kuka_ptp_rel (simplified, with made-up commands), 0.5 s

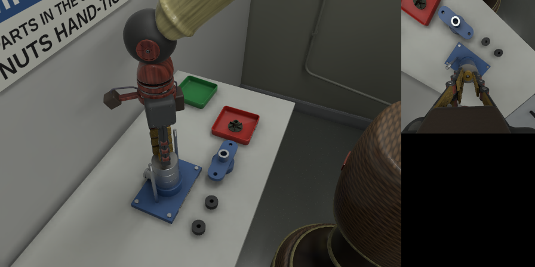R joints -36 23 29 79 1 49 166, 543 381 142, 0 1 -100, -76 65 1, 23. Torso joints 261. Camera 229 692 670, 39 -56 -73, -82 -57 0

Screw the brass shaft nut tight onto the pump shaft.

PTP_REL {A1 -0.04, A2 -0.12, A3 0.06, A4 0.14, A5 -0.09, A6 -0.09, A7 0.51}
GRIP(38.5)
